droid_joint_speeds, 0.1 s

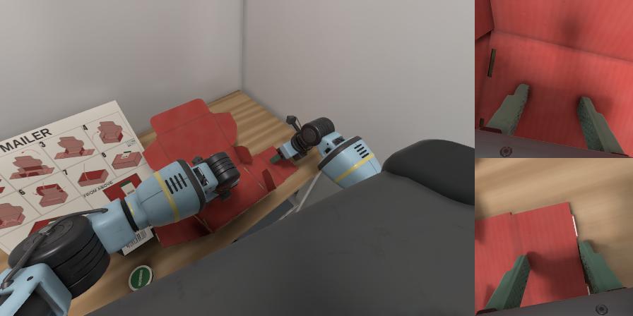R joints 29 35 -6 95 44 -76 -3, 504 -376 21, 39 19 -90, 21 -97 -11, 60. L joints 78 -8 -91 69 46 -82 92, 457 -102 17, 25 5 -97, 19 -98 0, 59. Torso joints 463. Base. Head -25 52. Camera 143 -31 614, 56 -26 -79, -42 -91 0

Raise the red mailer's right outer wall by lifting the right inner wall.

[-0.02, -0.02, -0.02, -0.02, -0.02, 0.04, 0.00, 0.46, 0.00, 0.00, 0.00, 0.00, 0.00, 0.00, 0.00, 0.45, 0.000, 0.000, 0.000, 0.00, 0.00, 0.00]
